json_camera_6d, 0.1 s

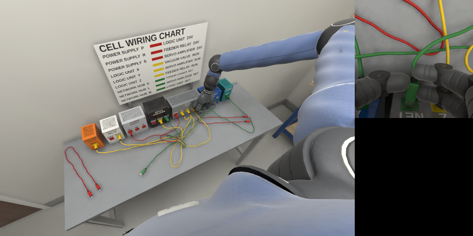R 165 -52 1036, -9 60 79, -87 34 -36, 4, tips 0 -16 159, 15 7 159, -15 13 160. Base. Head -26 52. Camera 832, 0 -62 -79
{"arm": {"position": [0.165, -0.052, 1.036], "rotation": [0.492, 0.719, -0.491, -0.866, 0.343, -0.365], "gripper": 0.004, "thumb": [0.000, -0.016, 0.159], "index": [0.015, 0.007, 0.159], "middle": [-0.015, 0.013, 0.160]}, "base": [0.000, 0.000, 0.000], "head": [-0.451, 0.899]}

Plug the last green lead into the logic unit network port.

{"arm": {"position": [0.165, -0.050, 1.038], "rotation": [0.495, 0.715, -0.493, -0.865, 0.350, -0.361], "gripper": 0.000, "thumb": [0.000, 0.004, 0.145], "index": [0.015, -0.008, 0.150], "middle": [-0.015, -0.004, 0.151]}, "base": [0.000, 0.000, 0.000], "head": [-0.452, 0.899]}
